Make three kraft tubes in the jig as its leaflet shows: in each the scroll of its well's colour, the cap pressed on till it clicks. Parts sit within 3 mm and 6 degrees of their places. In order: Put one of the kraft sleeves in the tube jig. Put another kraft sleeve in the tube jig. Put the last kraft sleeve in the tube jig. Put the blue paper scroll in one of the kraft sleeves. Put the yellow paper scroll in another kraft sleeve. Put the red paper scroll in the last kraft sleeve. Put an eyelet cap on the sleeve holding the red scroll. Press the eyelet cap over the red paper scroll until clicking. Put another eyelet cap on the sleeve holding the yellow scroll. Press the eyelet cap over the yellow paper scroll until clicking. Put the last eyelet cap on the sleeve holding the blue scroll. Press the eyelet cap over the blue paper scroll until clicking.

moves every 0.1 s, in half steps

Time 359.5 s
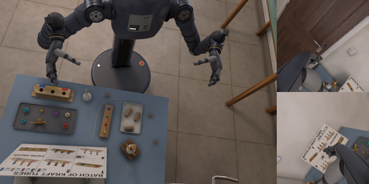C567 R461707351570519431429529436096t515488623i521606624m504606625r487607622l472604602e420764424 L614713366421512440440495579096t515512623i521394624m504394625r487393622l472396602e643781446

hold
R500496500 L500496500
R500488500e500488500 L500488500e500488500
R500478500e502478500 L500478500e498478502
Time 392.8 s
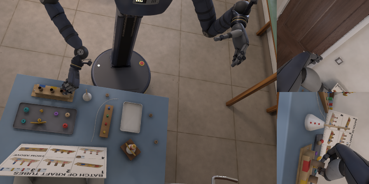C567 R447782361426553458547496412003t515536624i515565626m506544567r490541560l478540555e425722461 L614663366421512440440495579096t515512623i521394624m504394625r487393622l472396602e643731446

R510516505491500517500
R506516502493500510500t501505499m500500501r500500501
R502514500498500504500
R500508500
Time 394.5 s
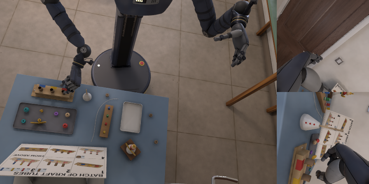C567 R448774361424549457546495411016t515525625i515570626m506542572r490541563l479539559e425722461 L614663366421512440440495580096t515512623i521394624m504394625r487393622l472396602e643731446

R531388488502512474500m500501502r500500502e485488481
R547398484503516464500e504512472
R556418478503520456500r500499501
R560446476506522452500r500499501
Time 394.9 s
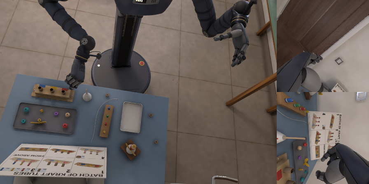C567 R457754358434568466533486407016t515525625i515569626m506543573r490541565l479539559e426724456 L614663366421512440440495579096t515512623i521394624m504394625r487393622l472396602e643731446

R558468478506522450500m500500501
R558488478504522450500r500500501
R556500478504522450500
R556510478504522452500
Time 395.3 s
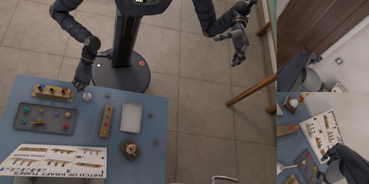C567 R471751354459588478511481402016t515525625i515569626m506543574r490540566l479539559e439735448 L614663366421513440439495579096t515512623i521394624m504394625r487393622l472396602e643731446

R556518480504520452500
R556528480504520452500e559530490
R556534478504522450500e558526496
R556544478504522450500
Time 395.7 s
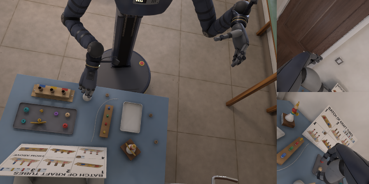C567 R484757350490598485489484402016t515525625i515569626m506543574r490540566l479539559e452742446 L614663366421513440439495579096t515512623i521394624m504394625r487393622l472396602e643731446

R558552478504522450500
R560562478504522452500
R562570479504520452500e545512509
R556576480503518460500e518504501
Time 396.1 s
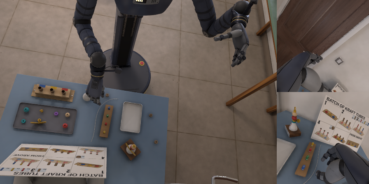C567 R498770345523596487470494405016t515525625i515569626m506543574r490540566l479539559e465746447 L614663366421512440439495579096t515512623i521394624m504394625r487393622l472396602e643731446

R547574484502514470500e496500494
R533564488499508482500e496500494
R521550494e504502496
R514536495e504500496
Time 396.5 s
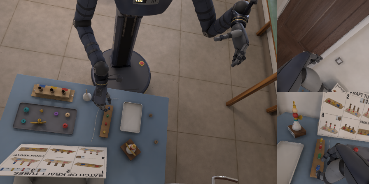C567 R506783342537592485463500407016t515525625i515569626m506543574r490540566l479539559e466746446 L614663365421513440439495579096t515512623i521394624m504394625r487393622l472396602e643731446

R512526497e499500492
hold
R500504500
hold
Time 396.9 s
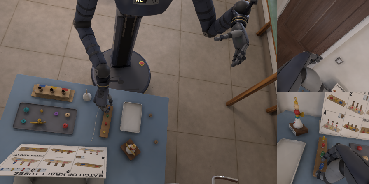C567 R508787341536592485463500407016t515525625i515569626m507543574r490540566l479539559e466746445 L614663365421512440440495579096t515512623i521394624m504394625r487393622l472396602e643731446

hold
R496500500t500505500i500494500
R494500500t500506500i500493500
Ri500493500
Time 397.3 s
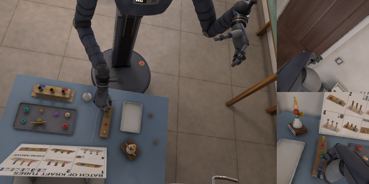C567 R507787341536592485463500407011t515528625i515565626m507543574r490540566l479539559e465746445 L614663366421512440440495579096t515512623i521394624m504394625r487393622l472396602e643731446

Rt500505500i501493500
R500498500t500505500i501493500
Rt500505500i501493500
Rt500505500i501493500
